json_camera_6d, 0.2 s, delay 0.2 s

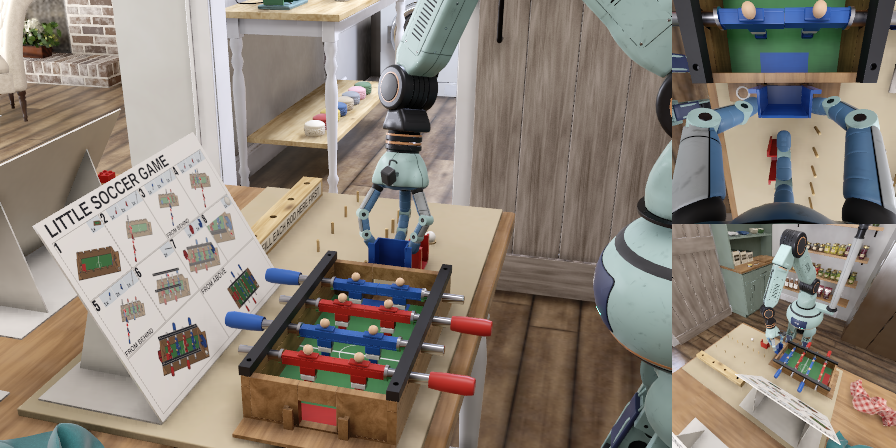R 99 29 1353, -7 99 14, -68 -15 72, 51, tips 0 -38 146, 33 21 146, -21 12 144. Base. Camera 661, -2 -92 -39
{"arm": {"position": [0.099, 0.029, 1.353], "rotation": [-0.734, 0.047, -0.678, -0.676, -0.149, 0.722], "gripper": 0.051, "thumb": [0.000, -0.038, 0.146], "index": [0.033, 0.021, 0.146], "middle": [-0.021, 0.012, 0.144]}, "base": [0.000, 0.000, 0.000]}

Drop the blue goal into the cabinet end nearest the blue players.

{"arm": {"position": [0.098, 0.040, 1.353], "rotation": [-0.724, 0.038, -0.689, -0.685, -0.157, 0.711], "gripper": 0.036, "thumb": [0.000, -0.028, 0.144], "index": [0.025, 0.007, 0.143], "middle": [-0.021, 0.012, 0.144]}, "base": [0.000, 0.000, 0.000]}
